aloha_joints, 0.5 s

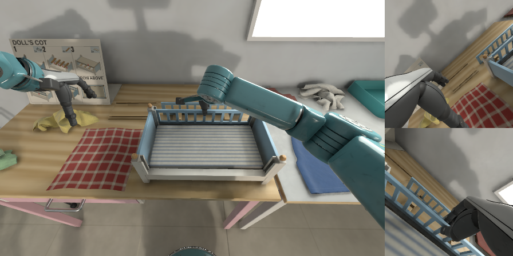R joints 79 17 -70 95 30 -92 69, 594 -46 915, 8 -2 -100, 100 -5 8, 2, tips 15 37 124, 20 53 125, 5 54 125. L joints 101 73 -80 120 68 -74 51, 511 320 1004, 1 0 -100, -100 -1 -1, 96, tips 15 12 123, 21 -106 124, 4 -107 126. Torso joints 246. Base. Head 0 49. Camera 172 0 1297, 66 0 -75, 0 -100 0
[1.769, 1.269, -1.396, 2.102, 1.179, -1.297, 0.883, 1.00, 0.015, 0.012, 0.123, 0.021, -0.106, 0.124, 0.004, -0.107, 0.126, 1.372, 0.294, -1.221, 1.654, 0.522, -1.598, 1.201, 0.02, 0.015, 0.037, 0.124, 0.020, 0.053, 0.125, 0.005, 0.054, 0.125, 0.246, 0.000, 0.000, 0.000, -0.001, 0.849]

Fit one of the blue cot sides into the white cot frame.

[1.768, 1.266, -1.396, 2.097, 1.179, -1.296, 0.882, 1.00, 0.015, 0.013, 0.124, 0.021, -0.106, 0.124, 0.004, -0.106, 0.126, 1.354, 0.293, -1.230, 1.644, 0.505, -1.580, 1.206, 0.00, 0.020, 0.064, 0.112, 0.019, 0.032, 0.115, 0.005, 0.045, 0.120, 0.245, 0.000, 0.000, 0.000, -0.001, 0.849]
